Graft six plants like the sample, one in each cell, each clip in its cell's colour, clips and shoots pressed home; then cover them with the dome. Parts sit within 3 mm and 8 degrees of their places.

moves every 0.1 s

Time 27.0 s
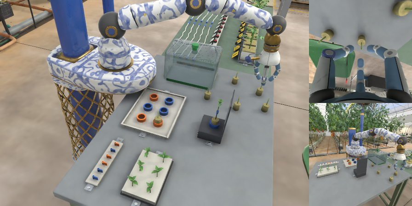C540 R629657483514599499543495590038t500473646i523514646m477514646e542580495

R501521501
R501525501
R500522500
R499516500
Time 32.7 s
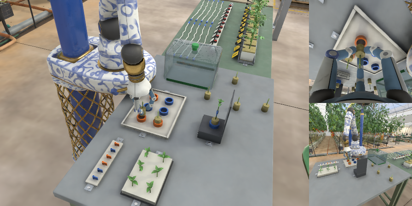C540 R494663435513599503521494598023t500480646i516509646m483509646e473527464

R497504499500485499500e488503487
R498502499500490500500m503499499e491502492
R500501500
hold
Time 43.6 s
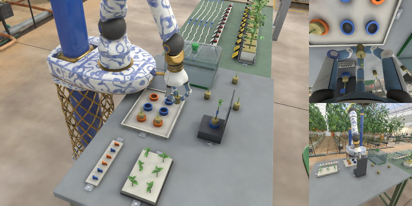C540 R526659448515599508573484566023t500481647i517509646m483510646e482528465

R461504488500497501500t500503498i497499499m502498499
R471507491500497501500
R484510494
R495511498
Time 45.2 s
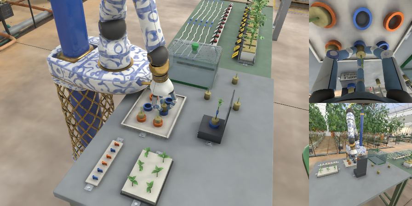C540 R516668445514599508571485569022t500481646i517510646m483510646e480531457

R500505500
R500503500
R500501500
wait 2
Rt500501500i498499500m501499500
Rt500501500i499500500m501500500
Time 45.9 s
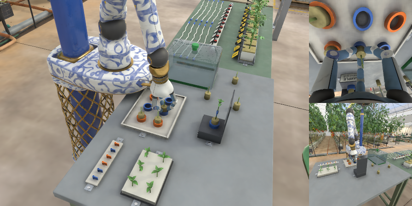C540 R516669445514599508571485569023t500481646i517510646m483510646e480532456

Rt500499500i501500500m499500500
Rt500498500i502501500m499501500
Rt500497500i502501500m498501500
Rt500497500i503502500m497502500
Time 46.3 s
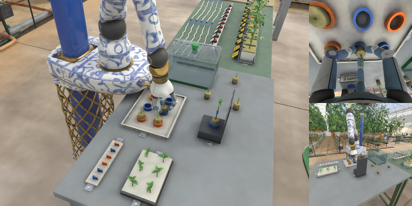C540 R516669445514599508571485569027t500479646i519511646m481511646e480532456

Rt500495500i504502500m496503500
Ri504502500m496502500
Rt500497500
Rt500498500m498501500
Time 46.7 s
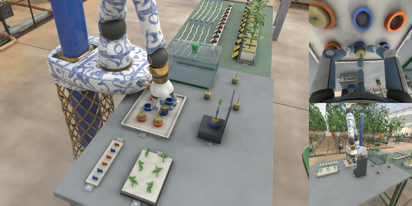C540 R516669445514599508571485569036t500474646i523513646m477513646e480532456

R500496500i501501500
R500488500
R501478500
R503468501500498500500
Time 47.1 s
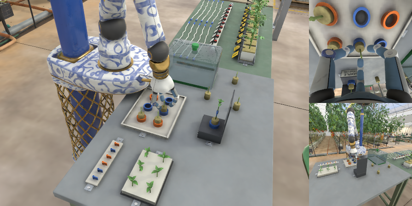C540 R516662445514599508571485569038t500473646i523513646m477513646e478529460

R515469504499495500500
R535481508498491501500
R549492511498489501500
R552498513498488501500
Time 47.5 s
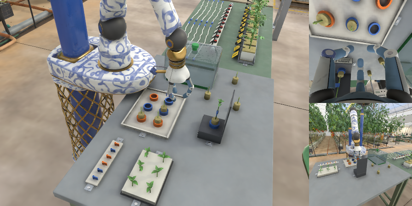C540 R532654449511599507561488578038t500473646i524513646m476513646e480527468

R551499513498488501500
R553500513498487500500
R553500513498488500500
R552500514498488500500
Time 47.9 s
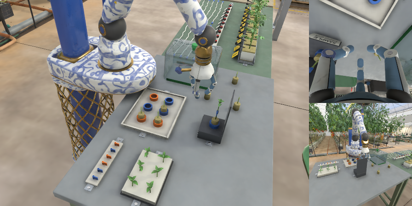C540 R555654454508600506545491589038t500473646i524513646m476513646e494532466

R551500515498488500500
R551499516498488500500
R550499518498488500500
R548500521498488500500
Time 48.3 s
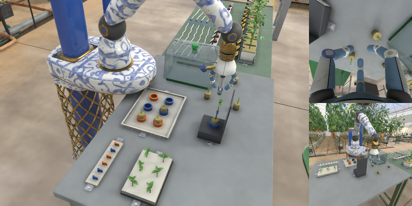C540 R575654461506600504530494595038t500473646i524513646m476513646e508541466

R547500526498488500500
R544500531498488501500
R538499536498488501500
R532499541498487500500
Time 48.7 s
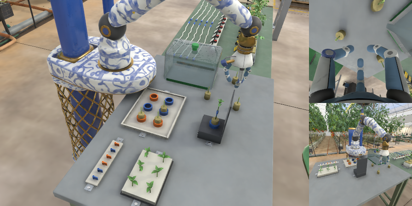C540 R596653476503600502509498600038t500473646i524513646m476513646e522551471

R525500546499487500500
R519500549499488501500
R515500548499489501500
R512501542499490500500
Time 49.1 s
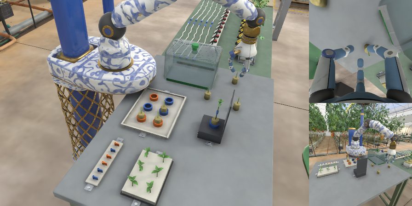C540 R604653497501600501491499600038t500473646i524513646m476513646e530558481

R509504531499492500500
R505506520500495501500
R502506510500497500500
R501503503
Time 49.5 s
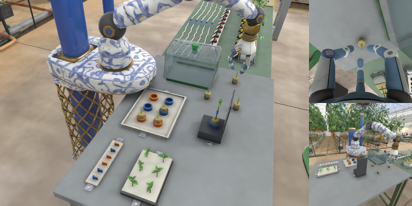C540 R607656505500600500484500599038t500473646i524513646m476513646e534563486

R500500500
hold
hold
R499506500
R499514501
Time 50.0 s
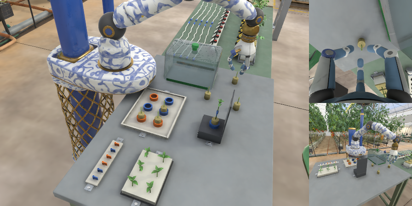C540 R606658505500600500484500599038t500473646i524513646m476513646e534563486

R499521501
R500525501
R500521500
R500516500
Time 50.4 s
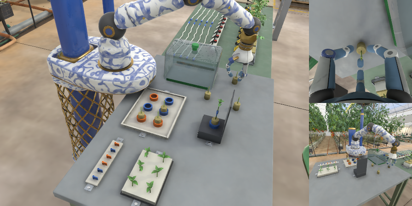C540 R606667505500600500484500599038t500473646i524513646m476513646e536567486

R499511500
R499508501
R500504500
R500501500
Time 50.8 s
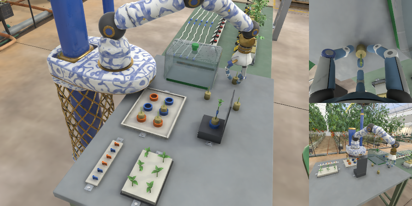C540 R606670505500600500484500599038t500473646i524513646m476513646e537569487

hold
Rt500502500i498499500m502499500
Rt500504500i496498500m504498500
hold
Rt500504500i496498500m504498500
Rt500504500i496498500m504498500
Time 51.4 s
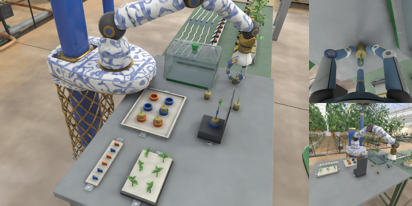C540 R606670505500600500484500599030t500477646i520512646m480512646e537569487

Rt500504500i496498500m504498500
Rt500504500i496498500m504498500
Rt500499500i501500500m504497500
Rt500502499i497498498m503498498
Rt500503499i495497498m504498498
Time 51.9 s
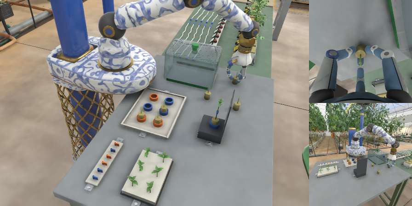C540 R606670505500600500484500599025t500479647i518511647m483510647e537569487

R500499500t500504499
R500493500
R500486498
R497478491
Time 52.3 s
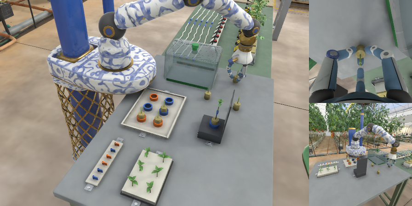C540 R606667505500600500484500599023t500480646i517510647m484509646e536568486

R494475482
R489481467
R485489456
R481495451501500501500
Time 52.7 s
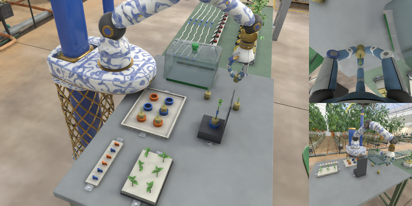C540 R602659492501600500484500599022t500481646i517510647m484509646e530559479

R477498452
R469499458
R461500466
R455499473
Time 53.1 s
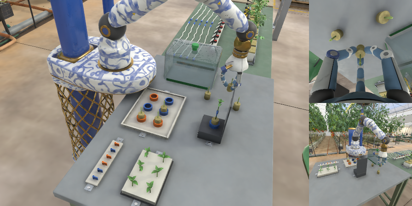C540 R588659473500600501484500599022t500481646i517510646m484509646e521551468

R452499479
R449499485
R448499489
R448499491
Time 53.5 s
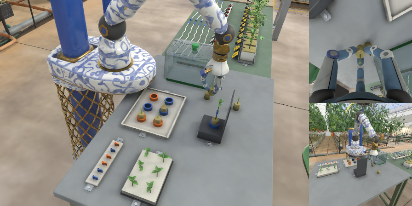C540 R566659466501600500484500599022t500481646i517510646m484509646e507540466

R447499493
R447499495
R447500496
R448500496
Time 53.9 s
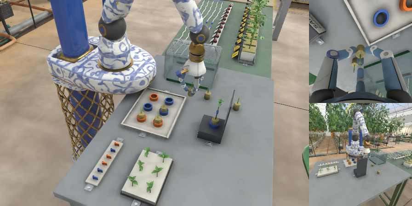C540 R542659464501600500484500599022t500481646i517510646m484509646e494531468

R450500495
R458503496
R468507497
R483510499
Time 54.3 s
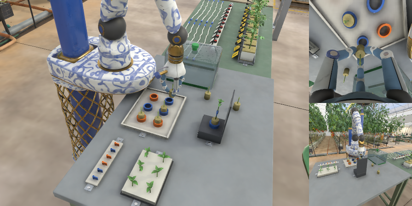C540 R523661462500600500484500599022t500481646i517510646m484509646e485527470

R495511500
R500507500
hold
R500500500
